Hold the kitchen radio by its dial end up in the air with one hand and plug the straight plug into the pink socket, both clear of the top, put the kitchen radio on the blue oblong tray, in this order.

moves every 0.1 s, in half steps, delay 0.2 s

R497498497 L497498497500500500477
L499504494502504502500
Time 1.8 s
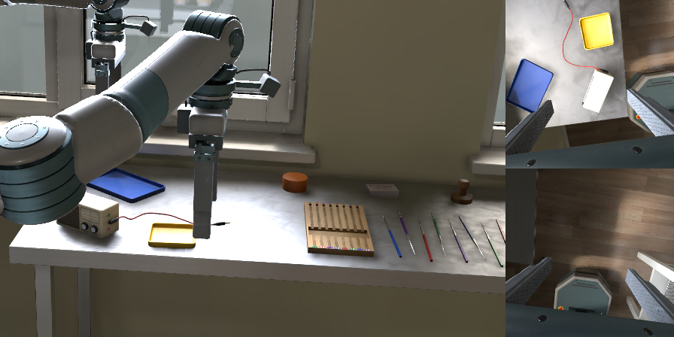C521 R490629538500600500498500400128e442587472 L433637675500600500498500400128e350574697

L501516488501508504500
L504534481504516511500
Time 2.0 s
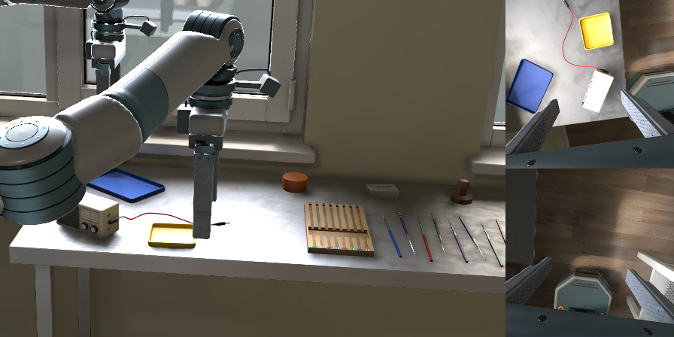C521 R490629538500600500498500400128e442587472 L433637675500600500497500400105e350574697

L509552471505524515500
L512568464507532522500
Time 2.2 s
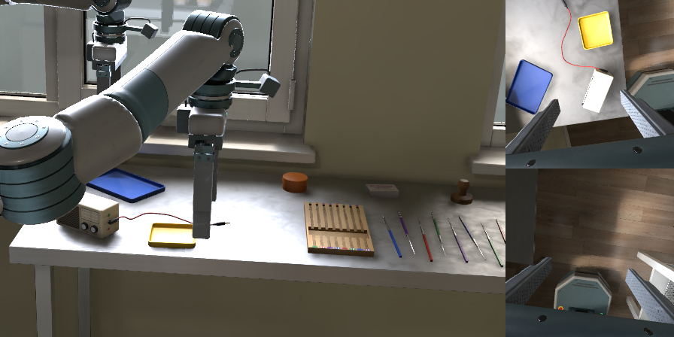C521 R490629538500600500498500400128e442587472 L433638674498600500495500400105e351573696

L516578456507538524500
L518586455508540527500
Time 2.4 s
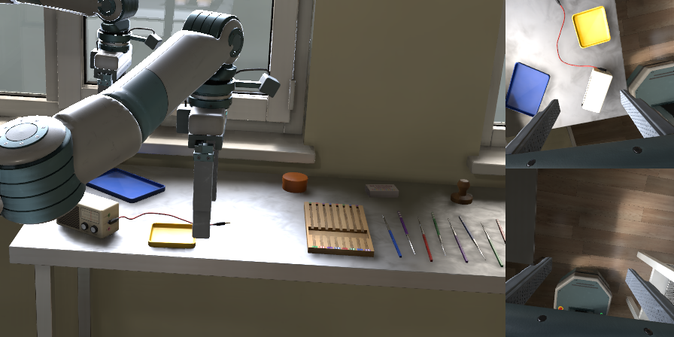C521 R490629538500600500498500400128e442587472 L434643672494600502488501401105e355570695

L519590453506542526500
L517586455506540526500
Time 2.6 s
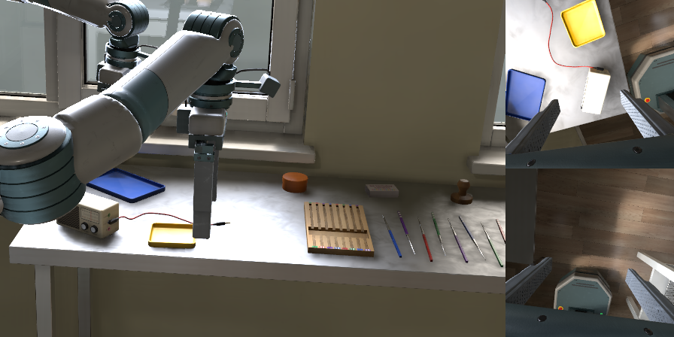C521 R490629538500600500498500400128e442587472 L435649669487599506478502402105e362566692

L516578458505536524500
L512562466504530517500
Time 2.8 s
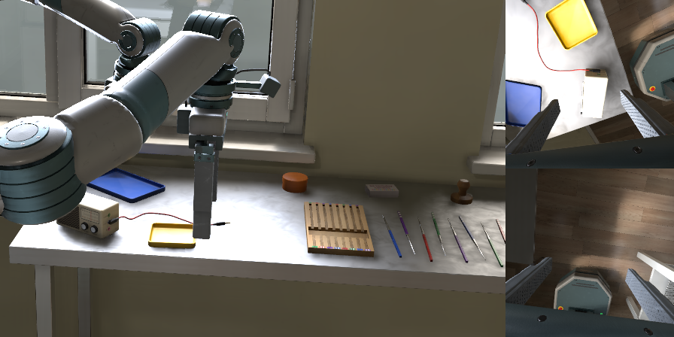C521 R490629538500600500498500400128e442587472 L437656665480597510467502406105e372563687

L508546473503522513500
L504528482503514507500
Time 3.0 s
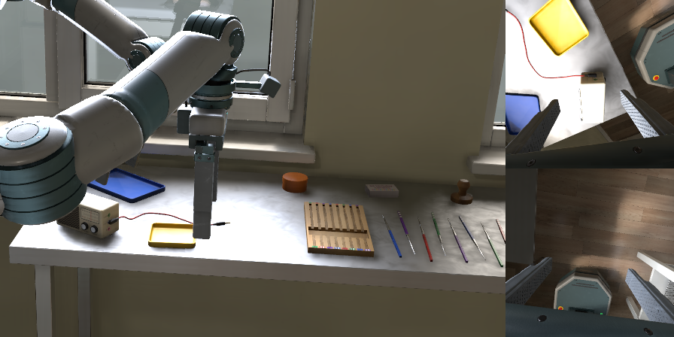C521 R490629538500600500498500400128e442587472 L438663662474596513458501409105e382562683

L502514490
hold
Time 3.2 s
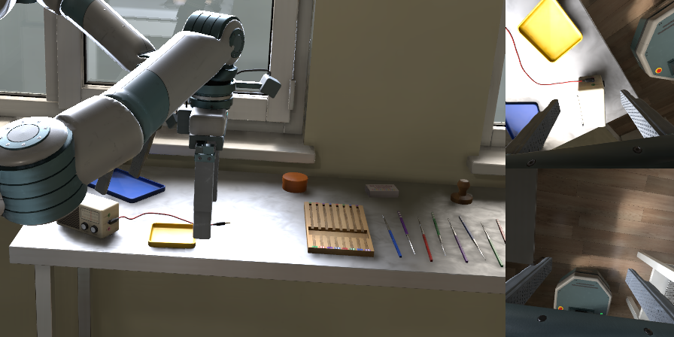C521 R490629538500600500498500400128e442587472 L439667660471594516452500412105e388562680

hold
hold
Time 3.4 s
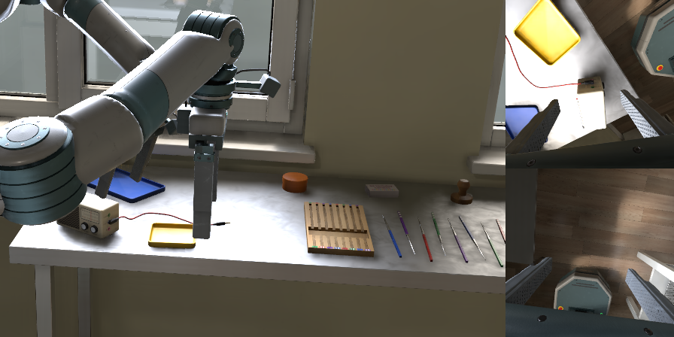C521 R490629538500600500498500400128e442587472 L440668659471594517451500413105e391562678

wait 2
L497494497
hold
L494494499
